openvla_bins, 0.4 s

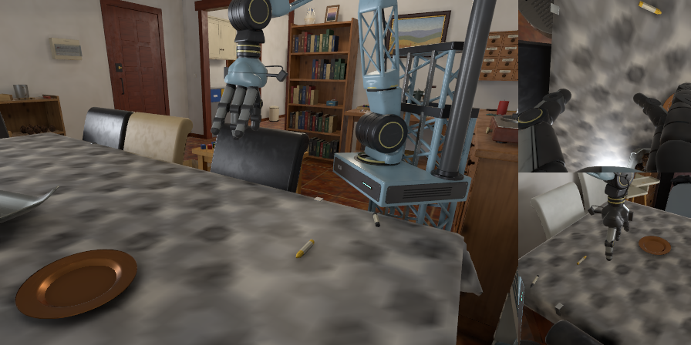R -35 -123 815, -4 95 32, -33 29 -90, 111, tips 0 -72 176, 30 122 160, 0 63 178, -30 122 160. Camera 393, 1 -95 -31

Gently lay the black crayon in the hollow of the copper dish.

186 147 127 130 180 150 137 128 136 128 128 128 128 128 117 128 128 128 128
